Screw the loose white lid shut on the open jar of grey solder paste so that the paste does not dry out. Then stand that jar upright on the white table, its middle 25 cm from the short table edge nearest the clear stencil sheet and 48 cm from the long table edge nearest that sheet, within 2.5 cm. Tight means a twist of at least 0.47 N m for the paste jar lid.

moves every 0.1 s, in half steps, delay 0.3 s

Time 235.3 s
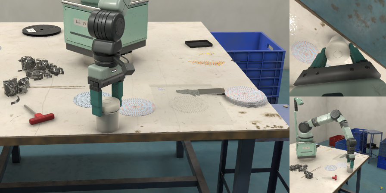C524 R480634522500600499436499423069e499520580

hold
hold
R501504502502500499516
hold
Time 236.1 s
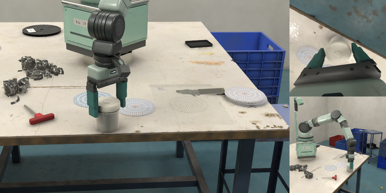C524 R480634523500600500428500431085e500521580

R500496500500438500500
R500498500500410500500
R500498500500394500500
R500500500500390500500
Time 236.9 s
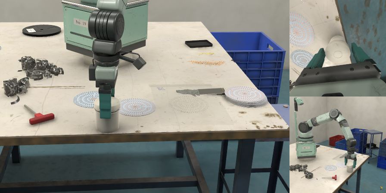C524 R480634523500600500507500400085e493517579

R498500501500388500500
R500500500500400500500
R500500500500420500500
R500500500500452500500
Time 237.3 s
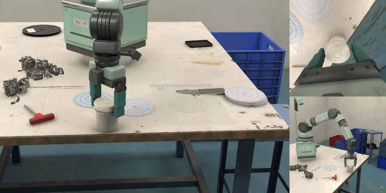C524 R480634523500600500577500437085e486515577

R500500500502482499500
hold
R499500498500500500475
hold
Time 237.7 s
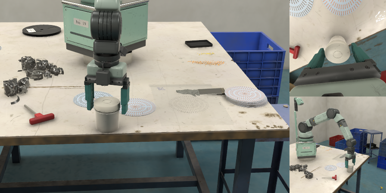C524 R480634523500600500598500479085e480514577

hold
hold
hold
hold
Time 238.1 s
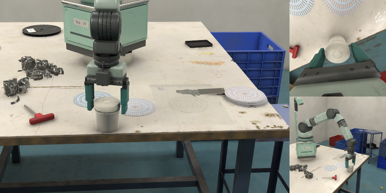C524 R480634523500600500598500481076e480514576

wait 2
R500508503500518500500
R500516503500534500500
R500518506500542500500
R500520506500540500500
R500522506500542500500
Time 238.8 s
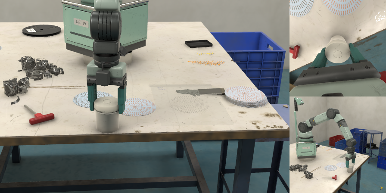C524 R480634522500600500597500477069e480514576

R500524506500544500500
R501526507500544500500
R501528507500544500500
R502528509502544499500
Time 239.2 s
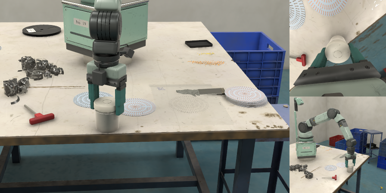C524 R480634522500600500587500451069e483514577

R502528509502544499500
R502528509502544499500
R502530509502544499500
R502530509502544499500
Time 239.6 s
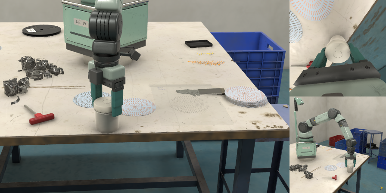C524 R480634522500600499569500428069e486515577

R502530509502544499500
R502530509502544499500
R501530510502544499500
R501530510502544499500
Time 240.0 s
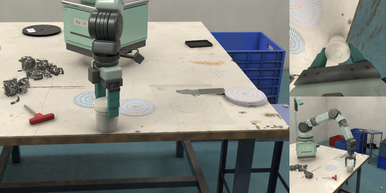C524 R480634522500600499545499411069e489516578

R501532510503544500500
R502532509503544500500
R502532509503544500500
R501532510502544499500
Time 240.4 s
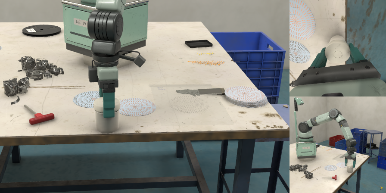C524 R480634522500600499517499402069e491516578

R501530510502542499500
R501518507503534500500
R503506503503520500500
R501502502
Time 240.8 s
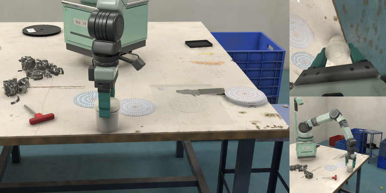C524 R480634522500600499489499401069e494518579

hold
hold
hold
R500486503
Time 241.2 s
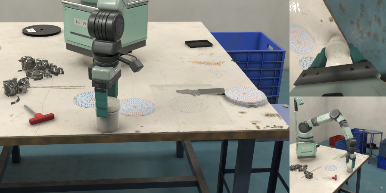C524 R480634523500600500473500404069e496518579

R504470507500496500500
R513450525500486500500
R525442552500476500500
R539456577500472500500
R545482593500474500500
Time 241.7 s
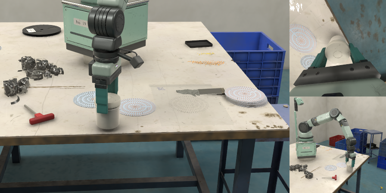C524 R480631524500600500475500403069e496516580

R549496602500476500500
R548496601500478500500
R548498601503478500500
R549498602503478500500
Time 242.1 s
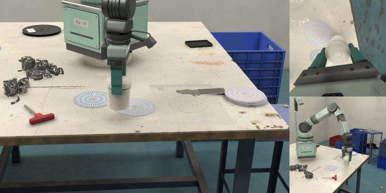C524 R488624540500600499494499400069e499503589

R546498598500480500500
R547496599500480500500
R547496599502480499500
R549498602502478499500
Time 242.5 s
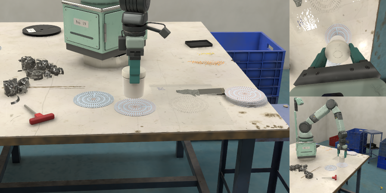C524 R498624561500600500509500400069e503494598

R547498599500478500500
R547498599501480502500
R547496599501480502500
R549498602502478499500
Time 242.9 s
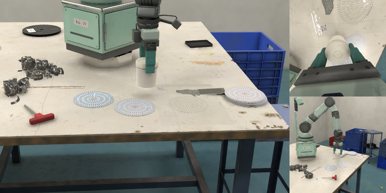C524 R508624582500600499524499403069e505488607

R548498601502478499500
R547498602502478499500
R547498599500480500500
R547498599500478500500
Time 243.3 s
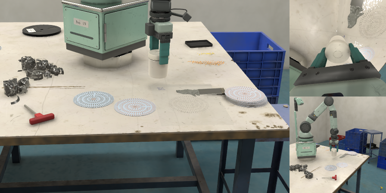C524 R518624603500600499539499408069e511485616

R548502601500476500500
R546510595502474499500
R534526571503474500500
R522538544501478502500
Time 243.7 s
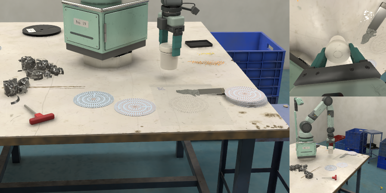C524 R528624623500600499553499415069e518484628

R510536521500486500500
R504526507
R500516500500498500500
R500508500500498500500
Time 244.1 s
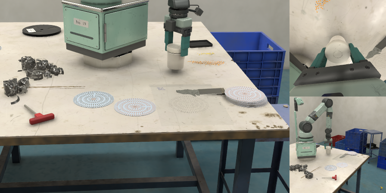C524 R534630637500600500566500425069e527489635

R499502498
hold
hold
hold
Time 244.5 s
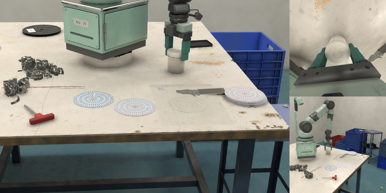C524 R534634637500600500568500427069e530494630

R500500500500500500516
hold
hold
hold
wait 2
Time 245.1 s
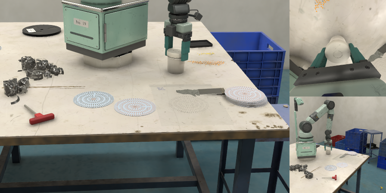C524 R534634637500600500568500427069e529494630

R500496500500500500509
R500486500
R500468500
R500450500
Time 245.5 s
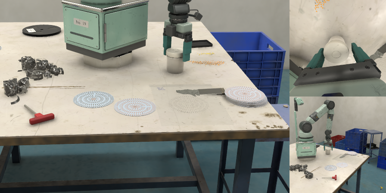C524 R534634637500600500568500427085e529494630

R500436500
R500430500
R500440500
R501460502
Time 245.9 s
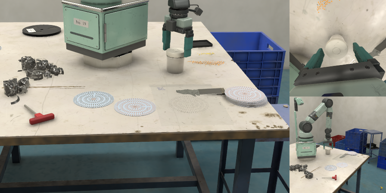C524 R534628637500600500568500427094e526488636

R500478500
hold
R500498500
hold
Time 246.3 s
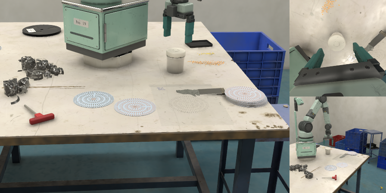C524 R534616637500600500568500427094e519478652

hold
hold
hold
hold
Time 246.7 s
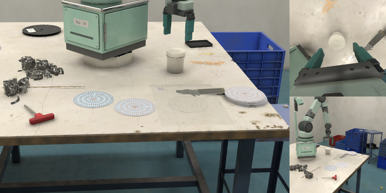C524 R534615637500600500568500427094e518478654

hold
hold
hold
hold
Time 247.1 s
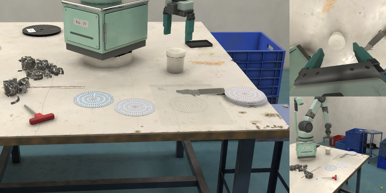C524 R534615637500600500568500427094e518478654

hold
hold
hold
hold
